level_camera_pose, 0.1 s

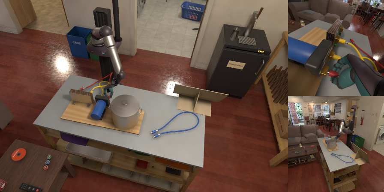R -256 1262 1103, 3 92 -40, -96 14 26, 15, tips 14 30 124, 23 59 125, 6 60 125, -10 43 56, -22 42 51. Base. Camera 1325, 3 75 66, 100 -4 0
R436816526503592460404514526015t500500500i500500500m500500500r500500500l500500500 B500500500

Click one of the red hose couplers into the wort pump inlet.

R436816524501592461404513526000t506532487i498482492m499488494
